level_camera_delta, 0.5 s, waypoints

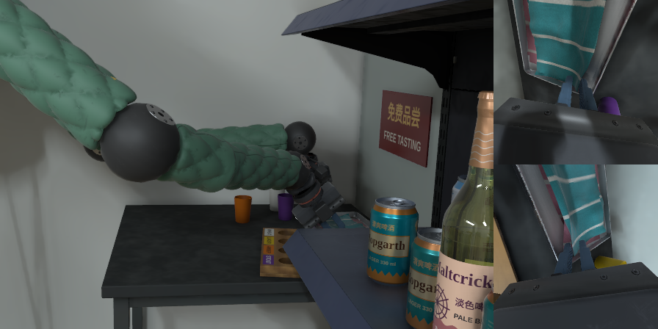R 232 396 1303, 62 76 20, 76 -64 9, 15. L 199 391 1513, 28 95 15, -94 30 -14, 14. Base. Camera 1228, 0 18 98, 100 -3 0

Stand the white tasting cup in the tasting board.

R472470498 L460457486500500500503 B500500500
